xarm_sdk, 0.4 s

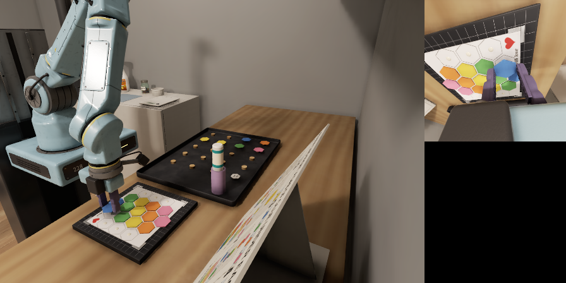R 443 -132 821, 1 0 -100, -100 0 -1, 34. Base. Camera 883 -437 1184, -45 80 -39, 88 48 -2
arm.set_servo_cartesian([443.3, -131.5, 821.4, -179.4, 0.1, -90.1])
arm.set_gripper_position(399)
base.move(0.0, 0.0, 0.0)

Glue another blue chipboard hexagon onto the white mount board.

arm.set_servo_cartesian([442.6, -130.0, 808.1, -179.4, 0.1, -89.6])
arm.set_gripper_position(367)
